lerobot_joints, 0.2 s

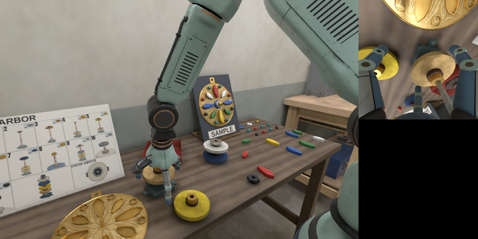R joints -36 29 119 -41 22 83, 374 246 70, 21 -4 -98, 96 -17 22, 138, tips 0 -76 147, 67 39 146, -67 39 146. Torso joints 263. Base. Camera -69 425 440, 82 -46 -33, -49 -87 -1
{"j1.pos": -36.4, "j2.pos": 28.8, "j3.pos": 118.6, "j4.pos": -40.9, "j5.pos": 22.0, "j6.pos": 83.5, "grip.pos": 97, "thumb_x.pos": 0.0, "thumb_y.pos": -75.7, "thumb_z.pos": 146.6, "index_x.pos": 66.7, "index_y.pos": 38.8, "index_z.pos": 146.5, "middle_x.pos": -67.4, "middle_y.pos": 38.6, "middle_z.pos": 146.4, "t1.pos": 263.3, "forward.pos": 0.0, "left.pos": 0.0, "turn_left.pos": 0.0}

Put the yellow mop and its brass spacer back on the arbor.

{"j1.pos": -36.4, "j2.pos": 28.7, "j3.pos": 118.6, "j4.pos": -40.9, "j5.pos": 22.0, "j6.pos": 83.5, "grip.pos": 96, "thumb_x.pos": 0.0, "thumb_y.pos": -75.7, "thumb_z.pos": 146.5, "index_x.pos": 65.6, "index_y.pos": 37.9, "index_z.pos": 146.5, "middle_x.pos": -66.2, "middle_y.pos": 37.7, "middle_z.pos": 146.6, "t1.pos": 263.3, "forward.pos": -0.2, "left.pos": 0.0, "turn_left.pos": 0.0}
